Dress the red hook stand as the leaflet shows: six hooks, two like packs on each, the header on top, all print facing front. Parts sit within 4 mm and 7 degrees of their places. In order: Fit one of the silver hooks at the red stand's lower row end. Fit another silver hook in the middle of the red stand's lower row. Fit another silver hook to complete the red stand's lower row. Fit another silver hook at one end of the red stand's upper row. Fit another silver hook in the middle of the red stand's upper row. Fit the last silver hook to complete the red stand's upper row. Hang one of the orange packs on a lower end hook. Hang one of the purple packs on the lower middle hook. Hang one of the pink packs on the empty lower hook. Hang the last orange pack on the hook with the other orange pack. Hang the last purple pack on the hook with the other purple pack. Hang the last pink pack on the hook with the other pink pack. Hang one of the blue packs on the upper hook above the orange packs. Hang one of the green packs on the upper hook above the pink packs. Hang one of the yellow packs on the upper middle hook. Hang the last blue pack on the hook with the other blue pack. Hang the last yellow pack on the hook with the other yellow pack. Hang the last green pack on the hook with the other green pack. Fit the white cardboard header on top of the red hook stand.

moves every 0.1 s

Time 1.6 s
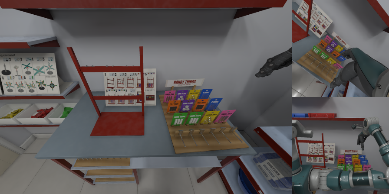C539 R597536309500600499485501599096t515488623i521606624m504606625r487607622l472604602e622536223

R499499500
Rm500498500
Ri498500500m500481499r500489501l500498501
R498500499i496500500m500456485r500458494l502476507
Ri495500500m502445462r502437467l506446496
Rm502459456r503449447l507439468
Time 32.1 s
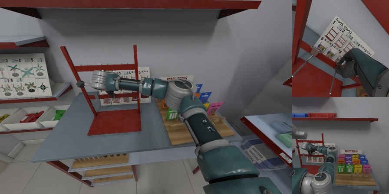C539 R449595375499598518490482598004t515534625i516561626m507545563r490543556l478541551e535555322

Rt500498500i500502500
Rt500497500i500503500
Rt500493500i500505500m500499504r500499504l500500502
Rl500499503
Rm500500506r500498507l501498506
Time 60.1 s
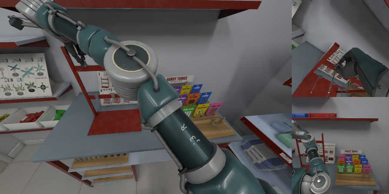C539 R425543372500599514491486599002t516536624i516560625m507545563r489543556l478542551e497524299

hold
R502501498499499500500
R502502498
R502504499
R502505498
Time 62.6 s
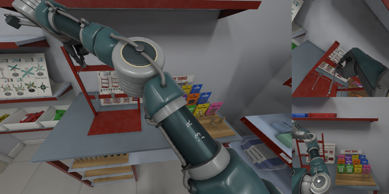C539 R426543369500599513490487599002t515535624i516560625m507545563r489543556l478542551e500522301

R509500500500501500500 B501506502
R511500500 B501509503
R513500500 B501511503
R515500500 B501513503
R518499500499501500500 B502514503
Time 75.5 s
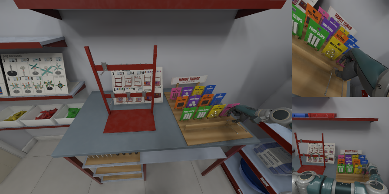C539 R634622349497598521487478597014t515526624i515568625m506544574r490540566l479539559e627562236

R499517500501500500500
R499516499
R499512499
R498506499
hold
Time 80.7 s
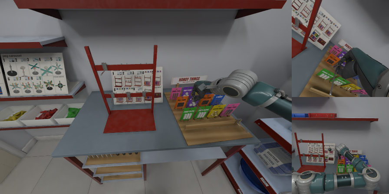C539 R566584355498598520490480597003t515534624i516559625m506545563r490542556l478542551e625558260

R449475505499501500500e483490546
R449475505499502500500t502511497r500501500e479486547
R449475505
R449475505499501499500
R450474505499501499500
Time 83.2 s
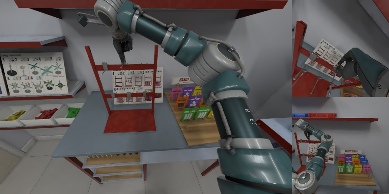C539 R474540376500599517495483598003t515534624i516559625m506545563r490543556l478542551e549526316

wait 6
R500500498
R502501500500498499500
R502502501500497499500
R501503501
R499503500
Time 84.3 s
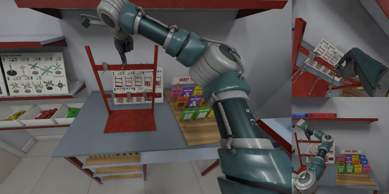C539 R475541377501599517493483598003t515534624i516559625m506545563r490543556l478542551e550527316

R498503500
R498504500
R499505500
R499506499
R499505498
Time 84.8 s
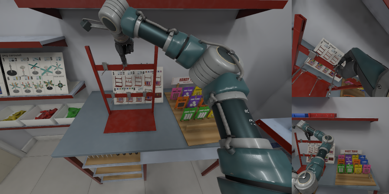C539 R475543378501599517493483598003t515534624i516559625m506545563r490543556l478542551e551528316

R499505497
R499505497
R499506498
R499505498
R499505498
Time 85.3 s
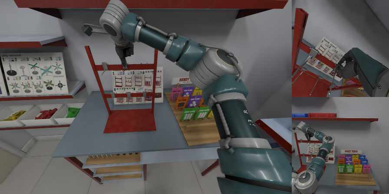C539 R475546377500599517493483598003t515534624i516559625m506545563r490543556l478542551e551530317

R499505498
R499504498
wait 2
Rt500508498i501492498
Rt500503499i500497499
Rt500499500i500501500
Rt500498500
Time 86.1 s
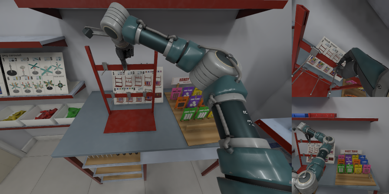C539 R475548377500599517493483598005t515533624i515561626m506545563r490543556l478542551e552531317

Rt500498500i500501500
Rt501497500i500502500
Rt500494500i499506500m500500502r500499501l500499501
Rm500501504r500500503l501498503
Rm500499505r500499504l501498505
Ri500501500m500498507r500498507l500500504
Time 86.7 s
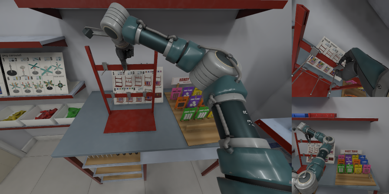C539 R475548377500599517493483598014t515527624i515567626m506545566r490542559l479540554e552531317

Rm500498506l500500503
R499493498m500499505r500499504
R499485497r500500502l500500502
R500481490m500500502r500500502e500488495
R502483481l501500502
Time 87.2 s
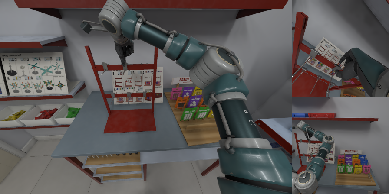C539 R475544376501599517493483598014t515526624i515568626m507543573r490540565l478540558e551528316

R515490471l501500501
R528500467
R542510474l500499501
R548516483
R551520490500500499500e550515488
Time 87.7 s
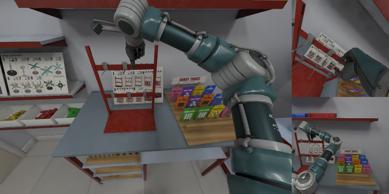C539 R491544364500598518493482598014t515526624i515567626m507543574r490540566l478539559e570530313

R550520492500500498500
R550520493
R550520493500500498500
R550520494500500497500
R550520494500500497500
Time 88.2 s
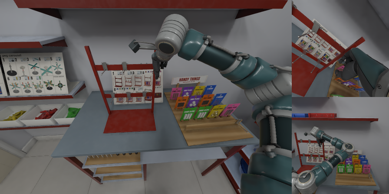C539 R518555361503598519492482598014t515526624i515567626m507543574r490540566l478539560e593540303

R550521495500500497500e540517469
R550520495501500497500
R550520494501500497500
R549521494501500497500
R549521494501500496500
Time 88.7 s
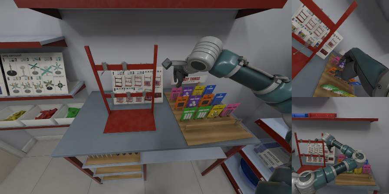C539 R544566359508598520491481598014t515526624i515567626m507543574r490540566l478539560e612549286

R550521494501500496500
R550520494501499496500
R550520494501500497500
R550521493501500497500
R549522493501500496500
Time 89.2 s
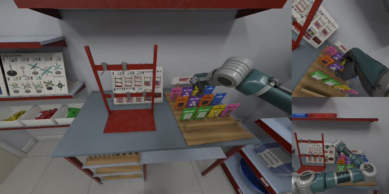C539 R571577356514597521489480597014t515526624i515567626m507543574r490540566l478539560e623557264

R549521494501500496500
R550521495501500497500
R550522495501500497500
R550522494501500497500
R550521494
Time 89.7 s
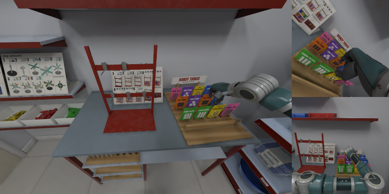C539 R598589354520595523488480597014t515526624i515567626m507543574r490540566l478539560e627559245

R550520495501500498500
R550521495
R550521496501500498500
R550522495
R549522495
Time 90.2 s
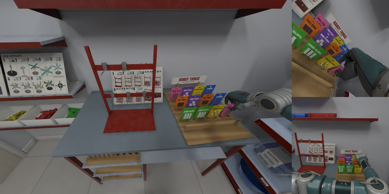C539 R625601353522595523487479597014t515526624i515567626m507543574r490540566l478539560e627558235

R548524496500500499500
R546526497
R540530497
R532531497
R518526498
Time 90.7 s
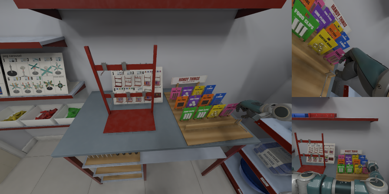C539 R647616351522595523487479597014t515526624i515567626m507543574r490540566l478539560e627558237

R506519498
R499510499
hold
R498499499
hold
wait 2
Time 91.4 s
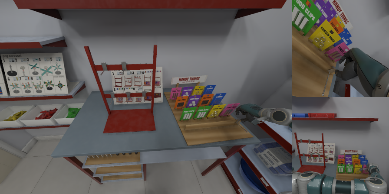C539 R649621351522595523487479597014t515526624i515567626m507543574r490540566l478539560e627558238

hold
hold
hold
R498498500
R498497500
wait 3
R499504498501501499500
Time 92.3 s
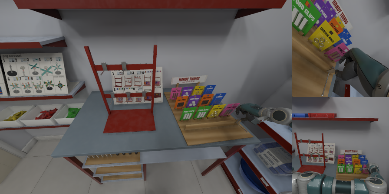C539 R649621351522595523487479597014t515526624i515567626m507543574r490540566l478539560e627558238

R500509497
R500514498501501499500
R499515499
R498515499
R498511499
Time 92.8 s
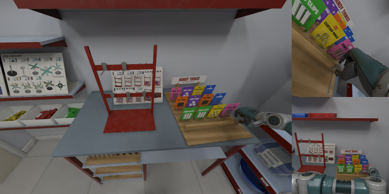C539 R650628351523594524488478597014t515526624i515567626m507543574r490540566l478539560e627558240

R498505499
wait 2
R497499499
hold
Rt500504500i500494500
hold
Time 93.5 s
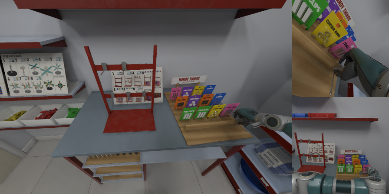C539 R650630351523594524488478597012t515527624i515566626m507543574r490540566l478539560e627558240

Rt500504500i501493500
Rt500504500i501493499
Ri501493500
Rt500504500i500499500
Rt500501500i500497499
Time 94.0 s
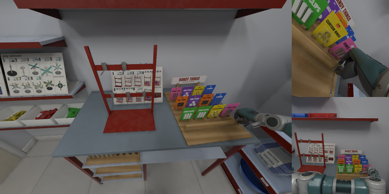C539 R650629351523594524488478597004t515532624i516559626m507543574r490540566l478539560e627558240

Rt500505498i501493497m500500499r500500499l501501499
Rt501509497i502488496m500500497r500500497l501500497
Rt501511497i502487496l501501497
R498495498m500500497r500500497
R498490498m500500497r500500497l501500498
R498485498m500500497l500500498
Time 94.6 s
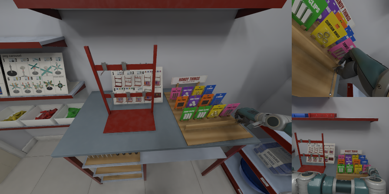C539 R650628351523594524488478597002t515533624i516558626m507543570r490540562l479540556e627558240

R497481498m500500497r500500497l500500498
R498479499
R498480499m500500497r500501497l500501498
R498486499
R498493499i502489496m500500497r500501498l500501498
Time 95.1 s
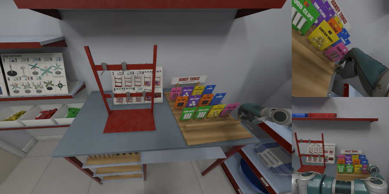C539 R650619351524594524488478597003t515533624i516557626m507544566r490541558l478540553e627557237

hold
Rm500501498r500501498l500501498
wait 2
Rt501512496m500501499r499502499
R497500499
hold
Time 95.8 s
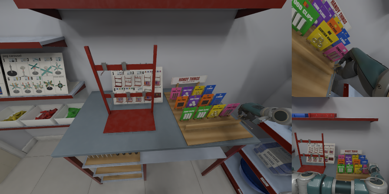C539 R650619351523594524488478597004t515532624i516557626m507545563r490543556l478542551e627557237

hold
hold
R499497499
R499490499e500494502
R498481499e500487501
R497477499e500484500
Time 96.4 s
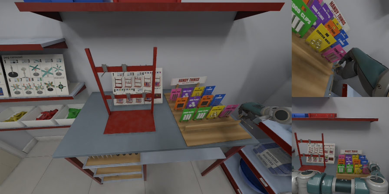C539 R649617351524594524488478597004t515532624i516557626m507546563r490543556l478542551e627558237

R498479499e500485501
R499483499e500485502
R499484499e500485502
R498484499e500485502
R498487499e500485502
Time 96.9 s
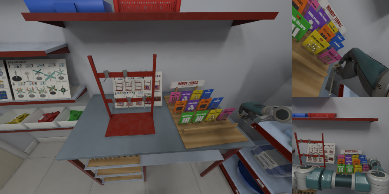C539 R650617351523594524488478597004t515532624i516557626m507546563r490543556l478542551e627558237

Re500489503
hold
hold
hold
hold
B500499500
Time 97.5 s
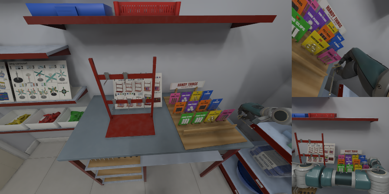C539 R650619351523594524488478597004t515532624i516557626m507546563r490543556l478542551e627557237

B500494500
B500486501
B501477502
B501469502
B501463502
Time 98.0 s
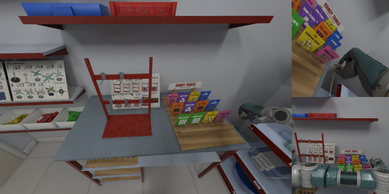C539 R650619351524594524488478597004t515532624i516557626m507546563r490543556l478542551e628557237

B500460502
B501459503
B501459503
B501461503
B501465502
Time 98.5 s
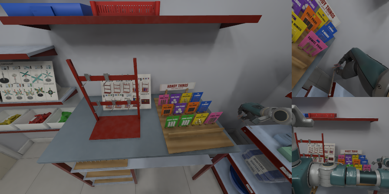C539 R649619351523594524488478597004t515532624i516557626m507546563r490543556l478542551e627557237

B501471502
B500479501
B500487501
hold
hold
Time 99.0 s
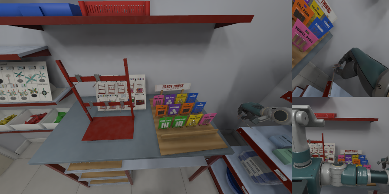C539 R649619351523594524488478597004t515532624i516557626m507546563r490543556l478542551e626557237

hold
Rt502512496i501490496
hold
hold
hold
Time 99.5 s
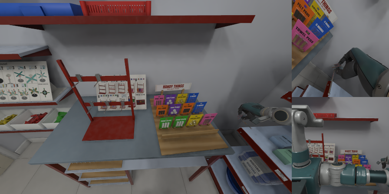C539 R650619351523594524488478597003t516533624i516557625m507546563r490543556l478542551e627557237

hold
R496498499
R490496499
R480492499
R465487499
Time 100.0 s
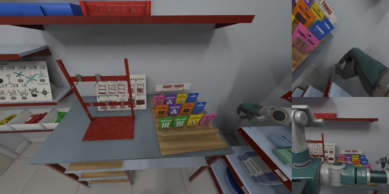C539 R646617351523594524488478597003t516533624i516557625m507546563r490543556l478542551e627557236

R453483499
R446481500
R444481500
R444481501e501505504
R444481501499501501500e501508508
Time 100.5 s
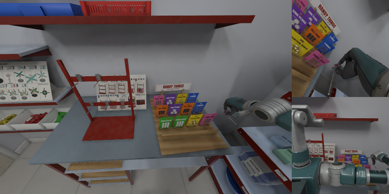C539 R620608351524594524488478597003t516533624i516558625m507546563r490543556l478542551e627556235

R444481501e500505515
R444482500499501500500
R444481501499501500500
R444481502499501500500
R444481502499501500500
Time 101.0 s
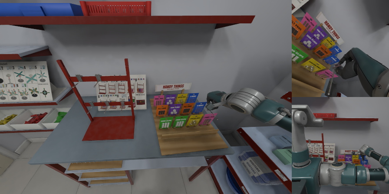C539 R592598352524594523490479597003t516533624i516558625m507546563r490543556l478542551e627558246

R445480503498501500500
R445480503498502500500
R444480503
R444480501499502499500
R445480500
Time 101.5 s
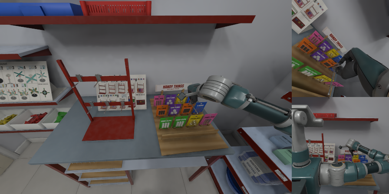C539 R563588354525595520493481598003t516533624i516558625m507546563r490543556l478542551e620560272

R445480499499502500500
R445479499499502500500
R445479498498502499500e462483548
R445479498t500511497
R445478498499502500500
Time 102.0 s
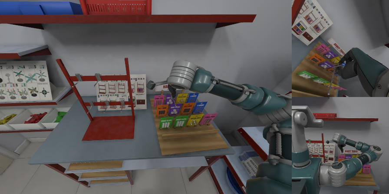C539 R535577353527595517496483598003t516533624i516558625m507546563r490543556l478542551e602553298

R445479498e454480535
R445479498499501500500e454466527
R446478498499501500500e454454518
R446478499e453451511
R446478500500501500500e452452505
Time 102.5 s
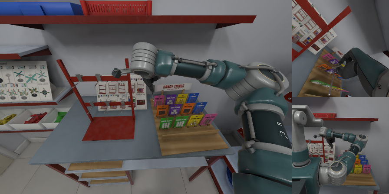C539 R507567353527595515499485599004t515533624i516557625m507546563r490543556l478542551e577536312

R446478501500501500500e449457502
R446478503e448463498
R446479505e448473498
R446480507e447484499
R447481512
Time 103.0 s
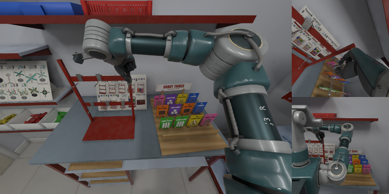C539 R480556356528595514500485599004t515533624i516557625m507546563r490543556l478542551e550518312

R451483517
R464490523
R479497526
R492501524
R498503519
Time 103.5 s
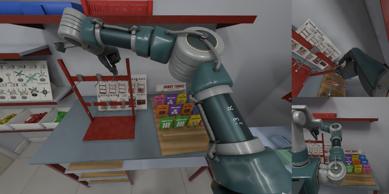C539 R464552367528595514500486599004t515533624i516557625m507546563r490543556l478542551e531520312

R501502510
hold
hold
hold
hold
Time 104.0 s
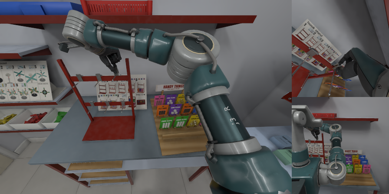C539 R464552370527595515499485599004t515533624i516557625m507546563r490543556l478542551e530521312

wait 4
R500500498
hold
hold
hold
R500500499
R500502501
R500503502499499499500
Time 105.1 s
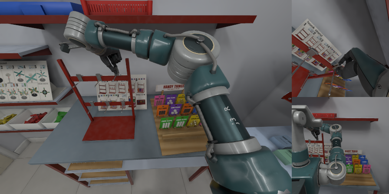C539 R464553371527595514499485599004t515533624i516557625m507546563r490543556l478542551e531521312

R500504502
R500505502
R500504501500499500500
R500503501
R499502501
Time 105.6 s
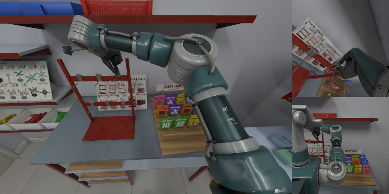C539 R464555372528595514498486599004t515533624i516557625m507546563r490543556l478542551e531522313

R499503500e498500500
R499504499
R500505498
R500505499
R500505499
